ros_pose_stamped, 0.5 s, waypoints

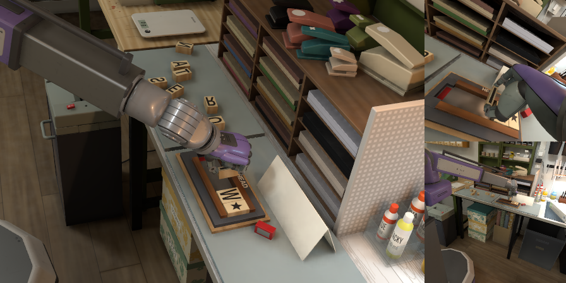R 618 -463 830, 16 18 -97, 96 -26 11, 24, tips 15 16 122, 15 77 123, 7 33 75, -8 29 69, -17 30 61. Base. Camera 75 -1214 1613, 43 66 -61, 87 -49 8
pose: {position: {x: 0.6182, y: -0.4634, z: 0.8296}, orientation: {x: -0.784, y: -0.609, z: -0.120, w: 0.023}}
gripper: {position: 0.0236}
thumb: {thumb_x: 0.0150, thumb_y: 0.0161, thumb_z: 0.1217}
index: {index_x: 0.0152, index_y: 0.0769, index_z: 0.1231}
middle: {middle_x: 0.0066, middle_y: 0.0325, middle_z: 0.0755}
ring: {ring_x: -0.0079, ring_y: 0.0290, ring_z: 0.0692}
little: {little_x: -0.0168, little_y: 0.0305, little_z: 0.0613}
base: {forward: 0.0000, left: 0.0000, turn_left: 0.000}

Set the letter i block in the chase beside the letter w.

pose: {position: {x: 0.6046, y: -0.4808, z: 0.8238}, orientation: {x: -0.753, y: -0.647, z: -0.120, w: 0.027}}
gripper: {position: 0.0097}
thumb: {thumb_x: 0.0154, thumb_y: 0.0235, thumb_z: 0.1207}
index: {index_x: 0.0155, index_y: 0.0701, index_z: 0.1222}
middle: {middle_x: 0.0066, middle_y: 0.0326, middle_z: 0.0755}
ring: {ring_x: -0.0081, ring_y: 0.0290, ring_z: 0.0674}
little: {little_x: -0.0159, little_y: 0.0308, little_z: 0.0625}
base: {forward: -0.0004, left: 0.0000, turn_left: 0.001}
